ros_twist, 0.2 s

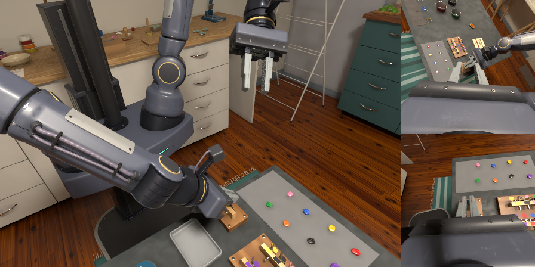R 478 58 71, 11 70 -70, 99 -15 0, 6. L 448 159 306, 46 -59 -66, -61 -75 25, 30. Camera 717 -208 527, -62 50 -60, 66 75 -6

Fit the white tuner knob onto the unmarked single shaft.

right_twist: {linear: {x: 0.000, y: 0.000, z: 0.000}, angular: {x: 0.00, y: 0.00, z: 0.00}}
right_gripper: {position: 0.023}
left_twist: {linear: {x: 0.000, y: 0.000, z: 0.000}, angular: {x: 0.00, y: 0.00, z: 0.00}}
left_gripper: {position: 0.030}
